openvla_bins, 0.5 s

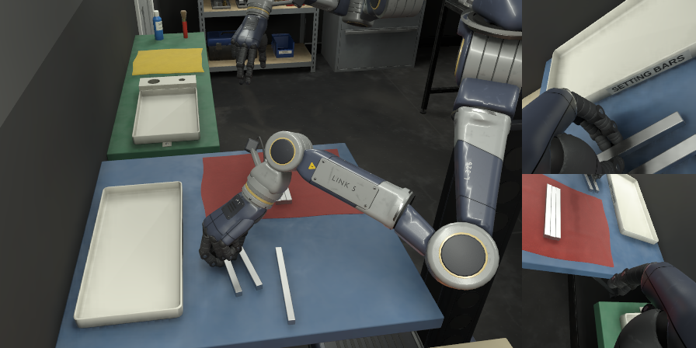R -18 -271 1254, 0 83 56, -40 52 -76, 96, tips 15 -12 123, 24 105 124, 6 106 125, -10 40 66, -22 39 60. L -64 150 874, 0 83 56, 93 -21 31, 10, tips 14 -35 124, 24 -60 125, 7 -61 125, -10 -43 56, -22 -42 51. Base. Camera 630, 0 -83 -56

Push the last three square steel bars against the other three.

128 128 128 128 128 128 255 128 128 128 128 128 128 128 128 128 128 128 128 128 128 128 128 123 124 128 128 128 44 128 132 128 128 126 128 128 127 128 128 128 128 128 128 128 128 128 128
